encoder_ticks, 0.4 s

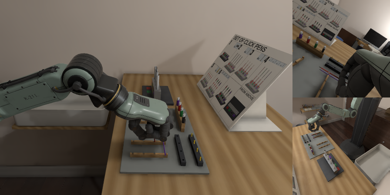R joints 19 12 100 12 -64 -7, 677 -133 879, 21 8 -97, 96 -19 20, 0, tips 22 47 128, 25 62 130, 8 52 79, -13 49 71. Torso joints 662. Camera 544 -578 1225, 20 88 -43, 98 -21 3
2265,2181,3185,2190,1315,1974,0,22,47,128,25,62,130,8,52,79,-13,49,71,662

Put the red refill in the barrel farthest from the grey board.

2231,2172,3206,2159,1331,1968,0,23,52,125,25,58,128,8,54,75,-13,51,68,662
